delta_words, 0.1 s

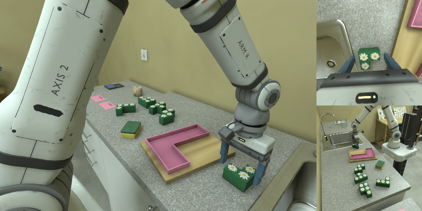R 222 349 356, 0 100 0, -59 0 81, 87. Camera 401, 0 40 92, 100 1 0

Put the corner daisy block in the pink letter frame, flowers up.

R down 16 close 11
